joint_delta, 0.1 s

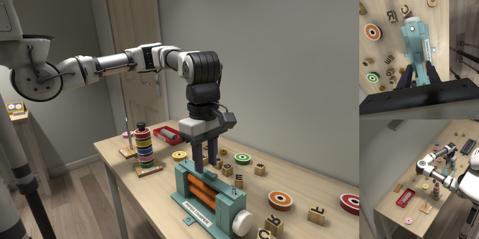R joints -7 96 93 115 86 84 -21, 524 -345 136, 0 -1 -100, -100 -5 0, 35. Torso joints 675. Base. Camera 252 -650 389, 53 79 -32, 81 -58 -8

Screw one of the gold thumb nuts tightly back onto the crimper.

R475512485495478507430509 B500500500
